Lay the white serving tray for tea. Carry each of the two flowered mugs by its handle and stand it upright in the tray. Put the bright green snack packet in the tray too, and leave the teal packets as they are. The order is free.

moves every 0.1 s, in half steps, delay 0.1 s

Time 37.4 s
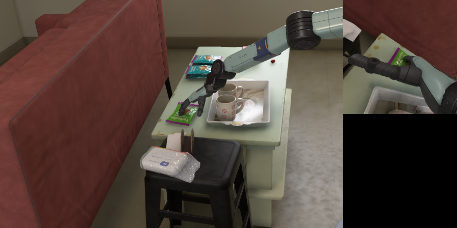C529 R506737663503600498406504535096t620504550i524626613m503633618r485628612l467615595e591632604

R522496468497456493500
R519494471497460493500
R517496474499464492500
R514496481500472494500
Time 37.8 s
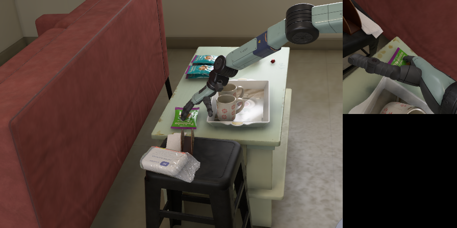C529 R509736658507600498401507509096t620504550i524626613m503633618r485628612l467615595e590628606

R512498487498480494500
hold
R503500497499496498500
hold
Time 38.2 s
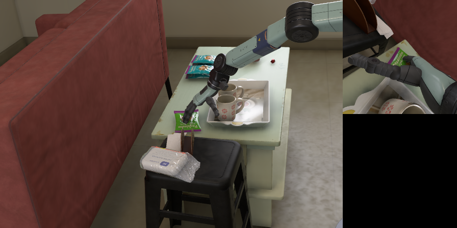C529 R511735655511599499401511496096t620504550i524626613m503633618r485628612l467615595e590627607

hold
hold
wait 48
R497482499
R491466499503498501500
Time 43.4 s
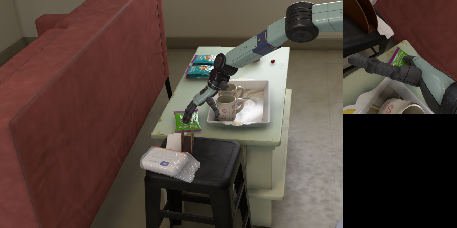C529 R511735655511599499401511496096t620504550i524626613m503633618r485628612l467615595e590627606

R474454500512498504500
R460458501522498506500
R443466503534498510500
R438472506539496512500
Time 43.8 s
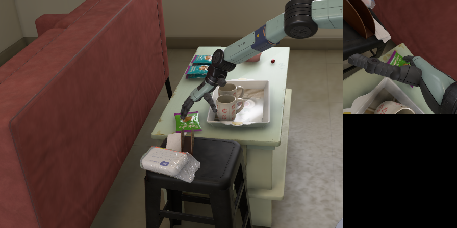C529 R508729656509600505401509495096t620504550i524626613m504632619r485628612l467615594e588622603

R436478506542496513500
R442480506539498510500
R454486503530498510500
R467490503522498506500
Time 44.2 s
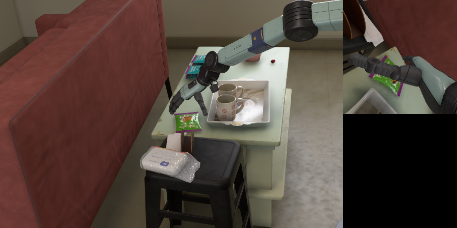C529 R497724658502596528400503495096t620504550i524626613m504632619r485628612l467615594e586623596

R481494501513498506500
hold
hold
hold
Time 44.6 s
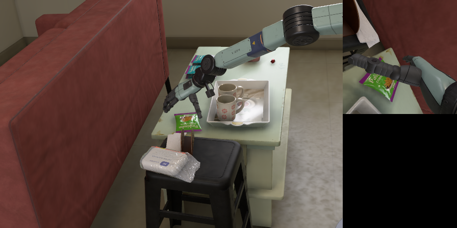C529 R492723658498593537400500494096t620504550i524626613m504632619r485628612l467615594e586625594

Rt494494516i498487508m500475507r502486507l505491507
Rt473485543i497481511l505491507
Rt444481559r502487506
Rt417489554i499490504r501489504l501496503
